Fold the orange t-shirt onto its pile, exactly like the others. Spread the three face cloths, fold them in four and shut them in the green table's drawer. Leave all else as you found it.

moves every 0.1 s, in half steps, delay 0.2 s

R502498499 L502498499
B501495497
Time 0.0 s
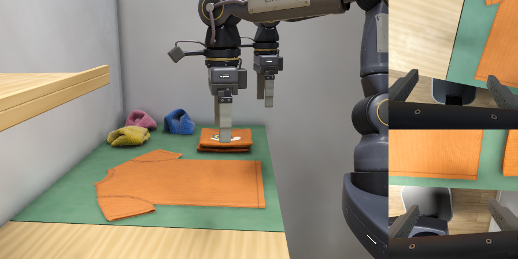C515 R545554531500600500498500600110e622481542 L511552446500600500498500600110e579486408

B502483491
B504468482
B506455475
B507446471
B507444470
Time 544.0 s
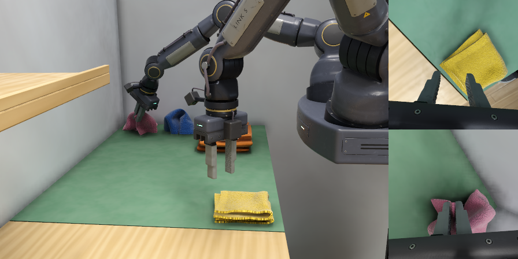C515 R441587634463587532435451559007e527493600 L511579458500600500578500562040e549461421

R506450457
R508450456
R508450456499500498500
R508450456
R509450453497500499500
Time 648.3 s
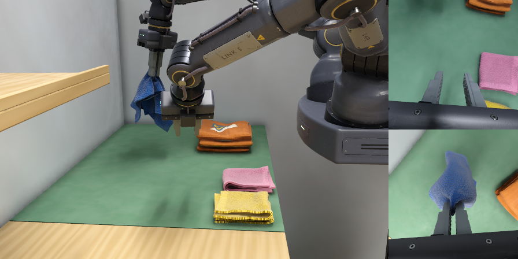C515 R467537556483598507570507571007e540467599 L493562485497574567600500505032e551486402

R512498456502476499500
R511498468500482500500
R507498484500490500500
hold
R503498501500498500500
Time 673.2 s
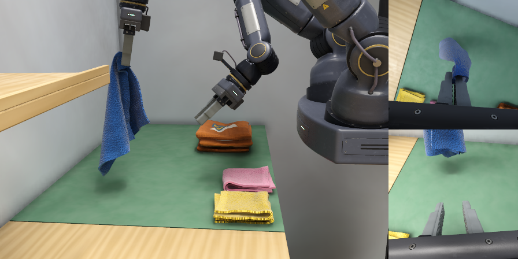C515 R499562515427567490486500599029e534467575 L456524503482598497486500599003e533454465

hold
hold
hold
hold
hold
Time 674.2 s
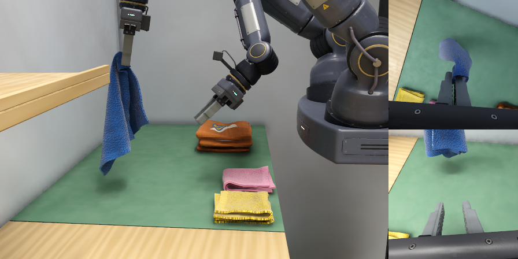C515 R499562515427567490486500599029e534467575 L456524503483598498484500599003e533454465

R490492496500506500500 L503498501503486501500
R488492496500506500500 L503498501503486501500
R488492496500508500500 L502498499502484499500
R487490494500508500500 L502498499504484500500
R486490493500508500500 L503498501504482500500
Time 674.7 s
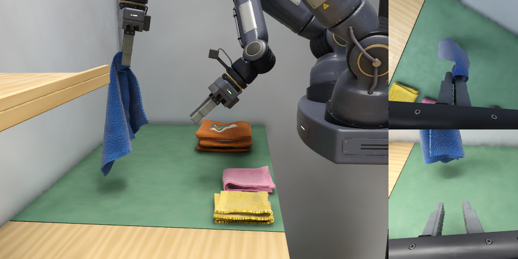C515 R495561514426567494492500600029e534467573 L456524503483598498472497596003e534454466

R486490493500508500500 L503498501503482501500
R485490495500508500500 L503498501503480501500
R483490496500510500500 L503500501504480500500
R483490494500510500500 L502498499504480500500
R484488493500508500503 L502498499504482500500
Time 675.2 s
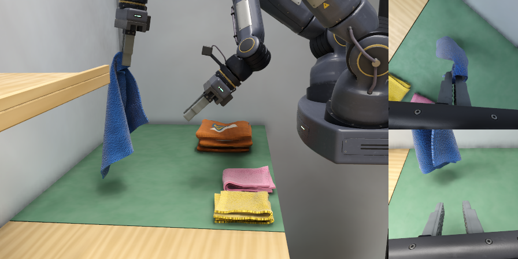C515 R491558512426567500500500600029e534466570 L456524503483598498457494590003e534454467

R485490495501508502500 L503498501504482500500
R485490495499508503500 L503498501504482500500
R485490495498508501500 L501498502503482501500
R487490494500508500500 L501498502503482501500
R487490494500508500500e493510492 L503498501503482501500
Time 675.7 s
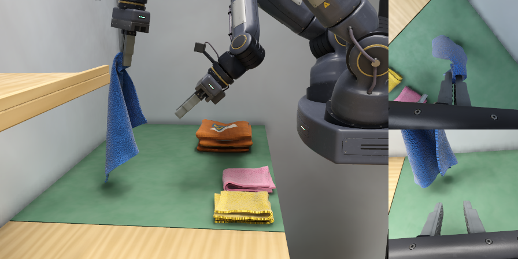C515 R486556510426567506508500600032e534467567 L456524503483599499442491581003e534454467

R487492494500508500500 L503498501503484501500
R488492496500506500500 L503498501502486499500
R490492497500506500500 L503500501502488499500
R492492497500506500500 L502498499503488501500
R494494496500504500500 L503498501503490501500
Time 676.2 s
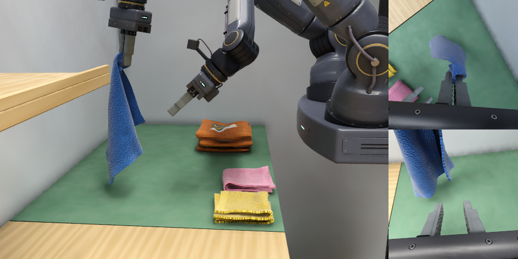C515 R482554509426567511514500599032e533468565 L456524503483599498431489572003e534453468

R495496498501504502500 L504498500502492499500
R496496500 L503498501502494499500
R498496501
L502498499500498500500
hold
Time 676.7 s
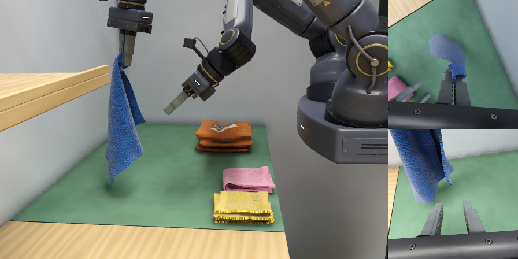C515 R480553508427567514518500598032e533469563 L456524503483599499426488567003e535453468

hold
hold
hold
L503498503
hold
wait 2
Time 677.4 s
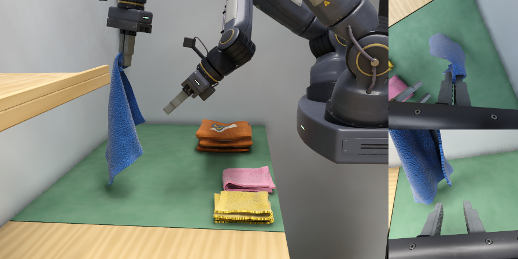C515 R480553508427566514518500598032e533469563 L456524503484599499426488566003e534453468

hold
hold
hold
hold
hold
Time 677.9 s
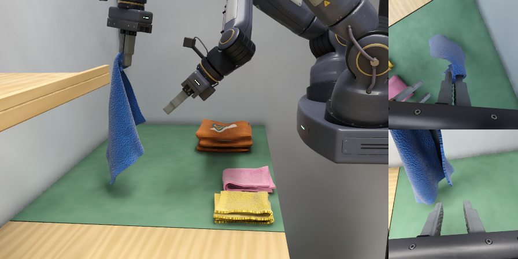C515 R480553508427566514518500598032e533469563 L456524503484599499426488566003e534453468

hold
hold
hold
hold
hold
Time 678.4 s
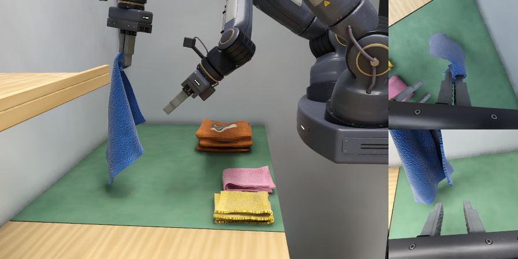C515 R480553508427566514518500598032e533469563 L456524503484599499426488566003e534453468

hold
hold
hold
hold
hold
hold
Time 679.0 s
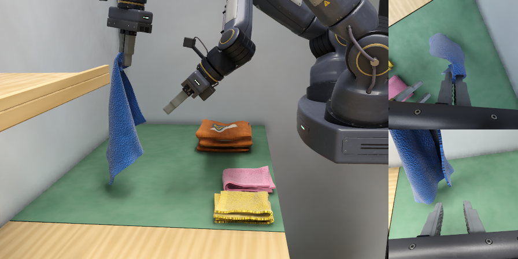C515 R480553508427566514518500598032e533469563 L456524503484599499426488566003e534453468

hold
R487504501498500501497
R470508501497498499500
R458510502499496498500
R454514504500496500500
R455518505
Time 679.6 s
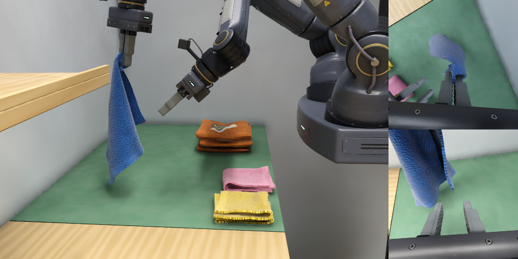C515 R476554508427567512517501599032e532470564 L456524503484599499426488566003e534453468

R457520506500498500496
R464522506
R470522506
R484514504
R494502502
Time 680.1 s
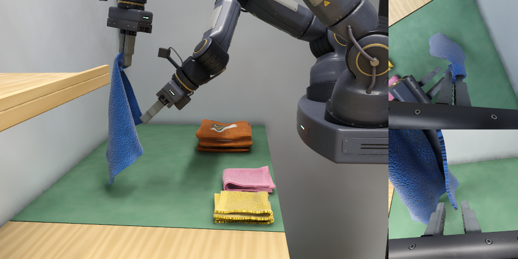C515 R464560509427567511515500599025e529476564 L456524503484599499426488566003e535453468

hold
hold
R504498500500500500495
hold
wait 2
R503498501498500501495
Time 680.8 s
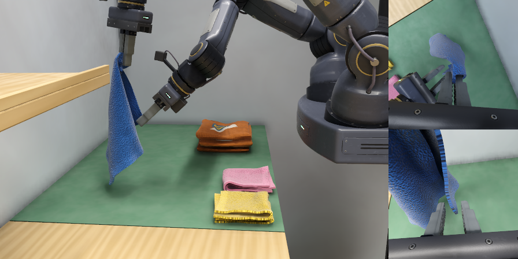C515 R462561510427567511515500599024e528477564 L456524503484599499426488566003e535453468

hold
R501498502500500500500
hold
R502500499500500500495
hold
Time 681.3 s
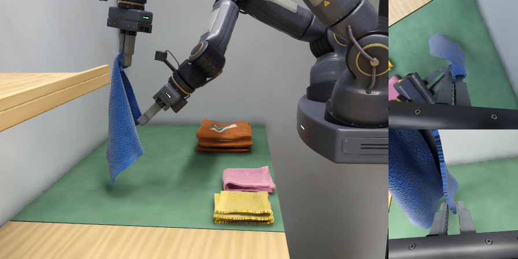C515 R462561510427567511515501599015e528477564 L456524503484599499426488566003e535453468

R503498501
hold
R503498501500500500497
hold
R503498501500500500503
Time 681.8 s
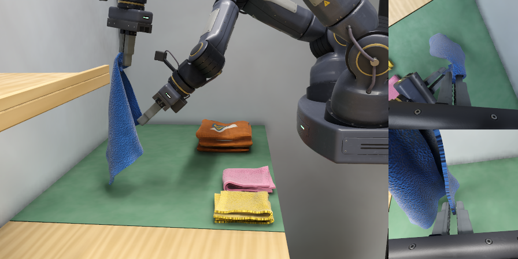C515 R462561510427567511515501599005e528477564 L456524503484599499426488566003e535453468

hold
R503498501501500502495
hold
R502498499500500500500
hold
hold
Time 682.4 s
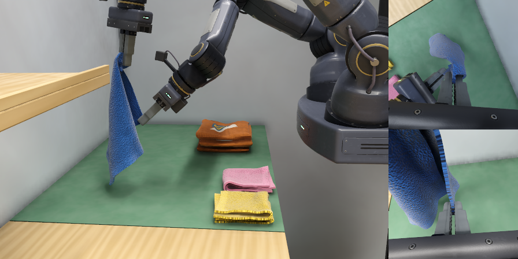C515 R463561510426567511515500599005e528477564 L456524503484599499426488566003e535453468

hold
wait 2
R507498506 L504498505498506501500
R510498509 L505500511498512501500
R513496512 L506500515498516501500
R514494514500502500500 L504502516498520501500
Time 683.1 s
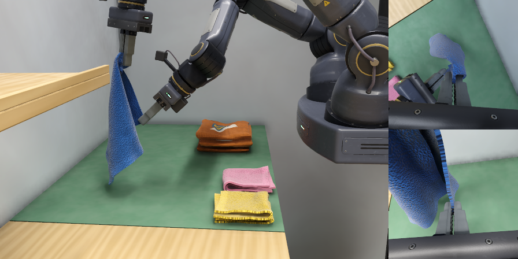C515 R463561510427567511515501599003e528477564 L456524504483599499428489568003e535453468

R517494515499502498500e502498514 L504500516496522502500
R517496515 L504502516496522500500
R518496517 L505500517496524500500
R518494517502502499500 L504500520496528502500
R520496518501502497500 L505500522496530502500
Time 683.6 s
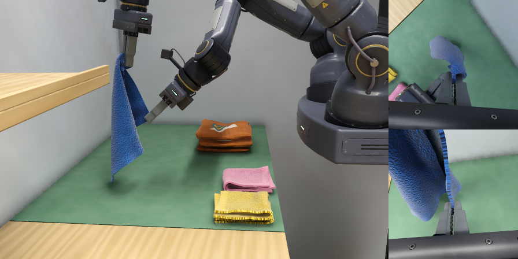C515 R467560514427568511516501599003e529475567 L456525508483599499442491581003e534454469

R522496517 L506502519496528500500
R522496517 L506504521496528500500e488512503
R520494518499502498500 L505502522496530500500
R521494520 L504502520494530502500
R521494520501502497500 L505502522494530502500
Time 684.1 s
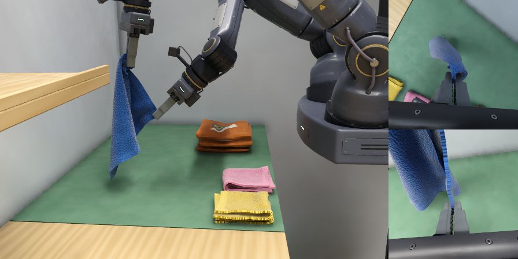C515 R472559518428569512517500599003e531472571 L457526513483599500465494594003e532455470

R523494519 L507502523496530500500
R522494517499502498500 L505502522496530500500
R522494517499502498500 L505502522496528502500
R520494518 L505502522496528502500
R520492518501500497500 L506502519496528500500
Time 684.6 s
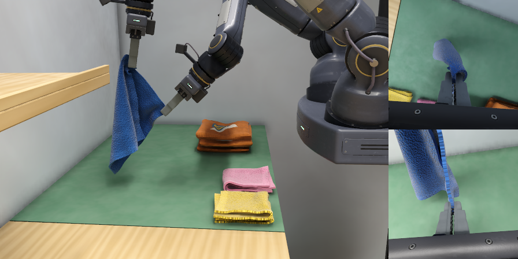C515 R477558523430570513519500598003e533469574 L458527519483598500492498600003e531457472

R519492516 L506502519496526500500
R519492514498502496500 L506504519496526502500
R519492516498502496500 L504504520496526502500
R519492516 L505502522496526502500
R519492516500502496500 L505502522496526500500
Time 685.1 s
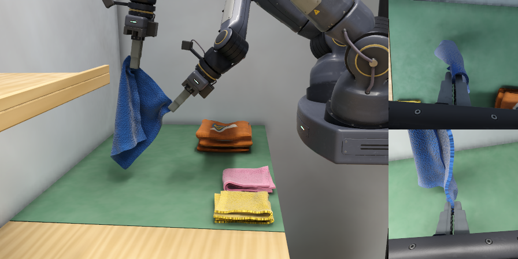C515 R482556527432572513519500598003e536465578 L458528524482598501517502599003e530458474

R519490516e508492520 L506502521494526500500
R521490515498502496500 L506504521494526502500
R521490515498500496500 L506504521496524502500
R521488515500500494500 L506504521496526502500
R519488516500502494500 L505504522496526502500
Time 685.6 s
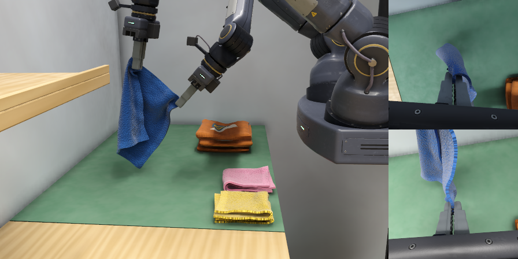C515 R487554531434574513520500598003e539462583 L459529530482598501539506592003e528460477

R519488516 L505504522496526502500
R519488516498502496500 L504502520496524500500
R519488516500500494500 L506502521496526500500
R519488516500500494500 L507504523496526502500
R519488516498502494500 L505504522496526502500
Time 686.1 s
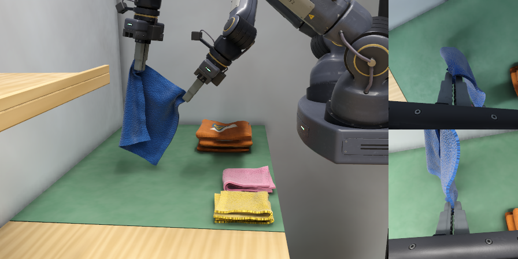C515 R491551536438577513521500598003e543458587 L460530536482598501559510580003e527462480

R519488516498502494500 L505502522496526502500
R519488516500502494500 L506504521496526502500
R519486516500502494500 L506504521496526502500
R518486517500502494500 L506502519496524502500
R518486518499502492500 L505502522494526502500
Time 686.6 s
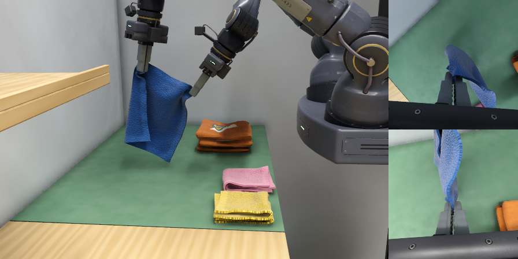C515 R496548540442581513522500598003e549454592 L461532542482598502577513563003e526464484

R518486518497502493500 L505504524494528502500
R520486522497502493500 L506506526494530500500
R520484522498502490500 L505504524494530500500e492518516
R520482522498502490500 L506504526493532503500e492518516
R519482520498502490500 L506504526494532502500
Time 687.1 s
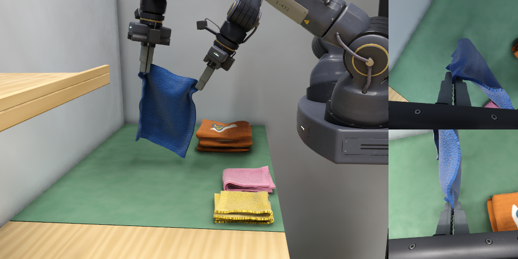C515 R501545546448585512523500597003e555451597 L462533548481598502590516541003e525467488

R520482522498502490500 L508506525494532502500
R519482520498502490500 L506504526494530502500
R517484521498502490500 L505502524494528502500
R516484519498502490500 L506504519494526502500
R515486516499502492500 L506504519494524502500
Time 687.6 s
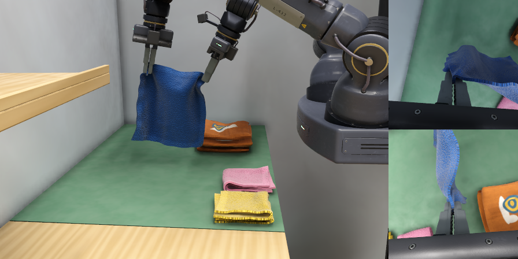C515 R505540551457590511525500597003e564447602 L463535555480598502597520513003e524471493

R512488513499502492500 L505502517496520502500
R511490511 L505502513496516502500
R509492507498500496500 L503500507498512501500
L503498503500508500500
R503498501 L502498499
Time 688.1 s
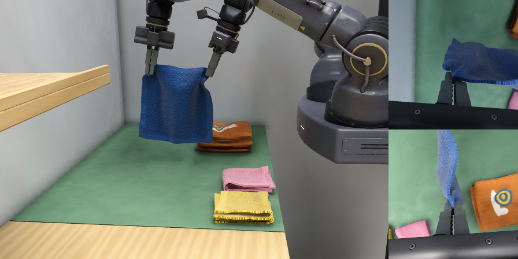C515 R508537556463592510526500597003e570446605 L464536560479598501598521494003e524473497

R502498499
hold
hold
hold
R503498497
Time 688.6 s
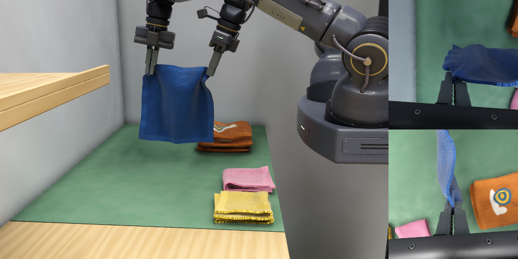C515 R509537556464593509525500597003e571445606 L464536560479598502598521492003e524473497

L502498495
hold
R501498497
hold
hold
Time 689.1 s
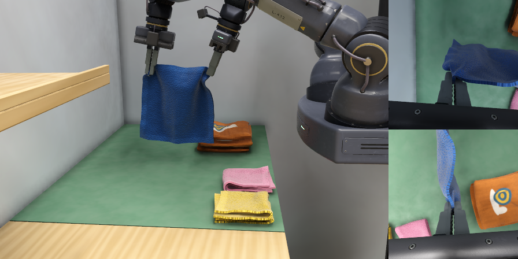C515 R509537556464593509525500597003e571445606 L464536560479598502597521492003e524473497

hold
hold
hold
hold
hold
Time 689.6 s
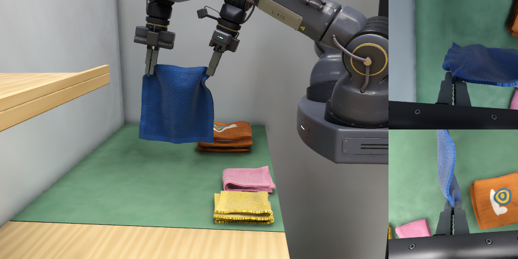C515 R509537556464593509525500597003e571445606 L464536560479598502598521492003e524473497

hold
hold
hold
hold
hold
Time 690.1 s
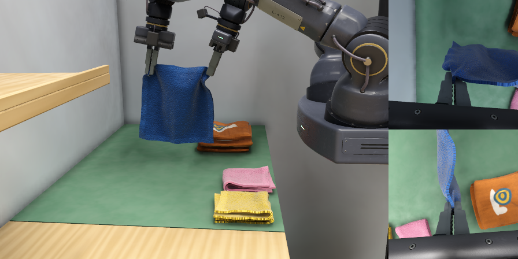C515 R509537556464593509525500597003e571445606 L464536560479598502598521492003e524473497

hold
R502504499 L500504500
R504508498 L501508502
R504510498 L499512503
R503510501 L499512503
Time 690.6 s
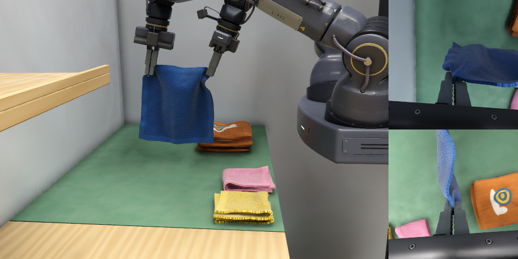C515 R509538556464593509526500597003e571445606 L463537560479598502598521492003e524473497

R503512501 L499512503
R503514501 L499514503
R504514500 L499516503
R504514500 L498516501
R504514498 L498514501
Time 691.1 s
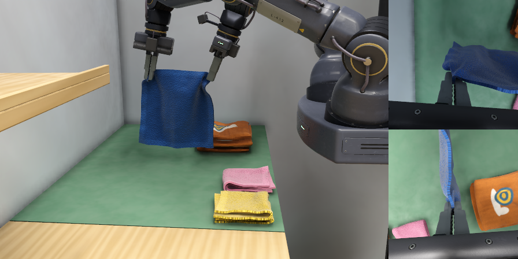C515 R509541556464593509526500597003e569446606 L463541561479598502598521492003e523476498

R501514497 L499514498
R501514493 L500514494
R502512488 L500514489
R502512484 L500512485
R501512480 L499512481
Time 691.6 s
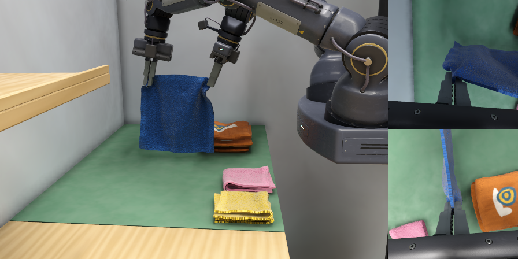C515 R509545556464593509526500597003e566448605 L462545561479598502598521492003e522478499

R499514477 L499514477
R500516474 L498516475
R499518470 L500518472
R498520468 L500520468
R498524462501498497500 L498524462
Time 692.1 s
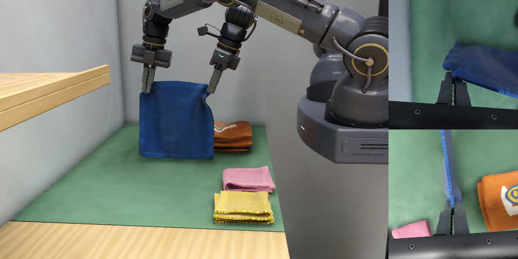C515 R509550550464593509526500597003e560450602 L461549556479598502597521492003e521477494

R497526456e452530476 L495526457503502501500
R496528452499498498500e450532473 L496528452
R497530450498498496500 L497530450504500498500
R497532450498496496500 L497532450504500498500
R498534451 L497534450504502500500e488510455
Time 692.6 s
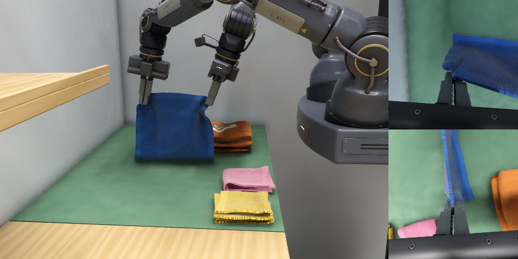C515 R507557539466593509524500597003e548456596 L460557545479598503597521492003e519476486

R498538451498498496500 L495536450
R496538452498498496500 L496538454504502500500
R496540454498496494500 L496542454504502500500
R496544454498496494500 L498544451506502500500
R496544454498498494500 L496542454
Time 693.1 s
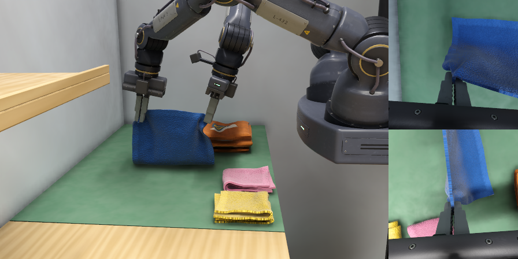C515 R506567526469595507521500598003e537465585 L458567532479598507597521492003e517477474

R496544454498498496500 L496544452506502500500
R496544454500496496500 L496544454506502500500
R496542454500496496500 L496542454506502500500
R497544456498498496500 L497544456506502500500
R498544458498498496500 L497544456506502500500
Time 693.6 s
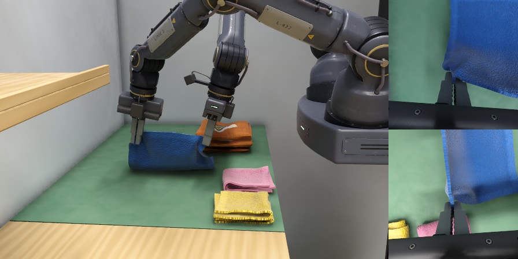C515 R504579514474596506518499598003e529475574 L456579520480597513597521492003e515481464

R498542458498496494500 L498542458506500500500
R497540460498496494500 L498540462506500500500
R497536467498496496500 L497536467504502500500
R499534470498496496500 L498532468504502500500
R500532472498496496500 L500530472
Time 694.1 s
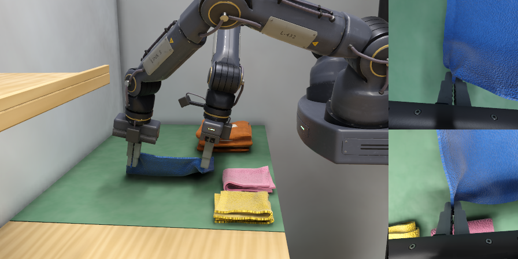C515 R503591503478598504516500599003e524487564 L455591508481596519597521492003e514488454

R498530475498496494500 L498528475503500501500
R498524479 L500522478502502499500
R500516485499498498500 L500514485502502499500
R501508493499498498500 L501508493
R502502499
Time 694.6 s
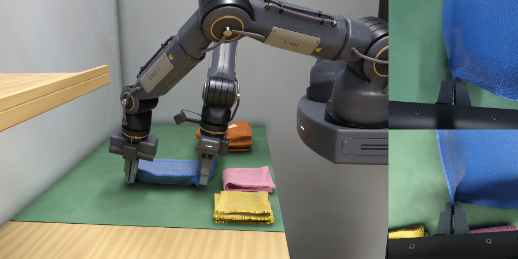C515 R502599496482598502513500599003e522495558 L454598501482596522597521491003e513495448

hold
hold
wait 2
R502498504 L502498504
hold
R502498504 L502498504
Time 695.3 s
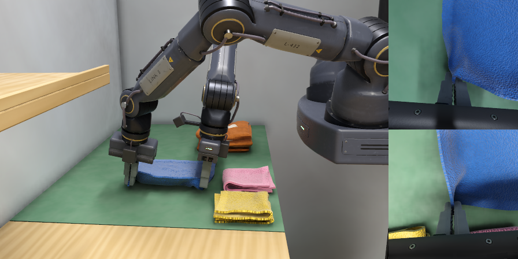C515 R502600495483599502512500599003e522497557 L454599501481596522597521492003e513496447

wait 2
R503498501500500500510 L503498501500500500510
R502498499500500500512 L503498501500500500513
L502498499
R501498497502498499522 L500498500500500500522
R503498497 L500498500
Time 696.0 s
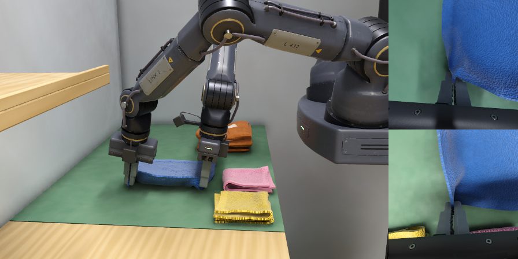C515 R502600495483599502513500599003e522497557 L454599501481596522597521492010e513496448

R503498497501500502513 L502498499500500500506
R503496497 L501498497
hold
R501494497 L499496498
R500492496500498500504 L499492498500498500504
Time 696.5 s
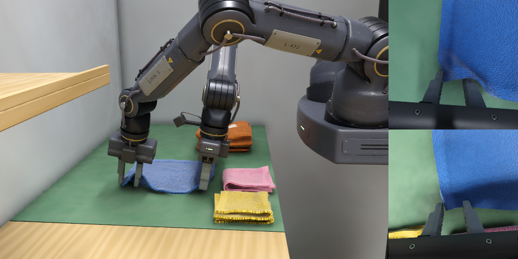C515 R502599494483598503512499599031e522497556 L454599500482596522597521492031e513496447

R502486495499498498500 L498486496498494501500
R504480494 L500480494496492500500e501492502
R502474495498502496500 L500474494495490498500e502486506
R501470493500500496500 L500470494495488498500e502480510
R500470494500500496500 L498470494495486498500
